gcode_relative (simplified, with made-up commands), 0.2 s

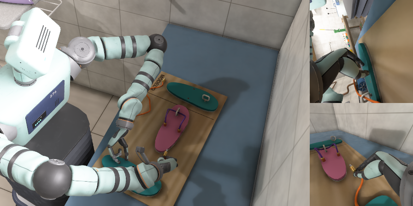R 551 109 859, -38 56 -73, 84 55 -2, 0, tips 15 28 106, 15 43 106, 5 37 57. L 409 36 836, 65 -41 -64, 53 84 0, 8, tips 12 -24 105, 13 -54 105, 5 -36 63. Base. Camera 768 -414 1874, -29 56 -78, 87 49 3

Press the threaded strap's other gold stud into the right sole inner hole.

T1 G91 G1 X-0.9 Y0.3 Z-0.4 A-0.5 B-0.3 C1.6 S0.0
T2 G91 G1 X0.0 Y0.0 Z0.0 A0.0 B0.0 C0.0 S7.6
